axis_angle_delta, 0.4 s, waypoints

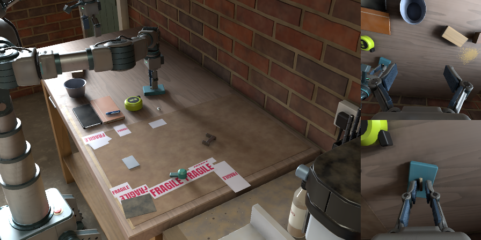R 597 -148 938, 0 -1 -100, 23 97 -1, 18. L 447 71 1136, 0 0 -100, 0 100 0, 96. Base. Camera -183 -1422 1760, 48 67 -56, 81 -59 -1

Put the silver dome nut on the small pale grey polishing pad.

right position: -1.7 -3.4 5.2; rotation: 0.84 0.15 -0.53 0.9; gripper: 3.4
left position: 0.0 -0.1 0.0
base: 0.0 0.0 0.0
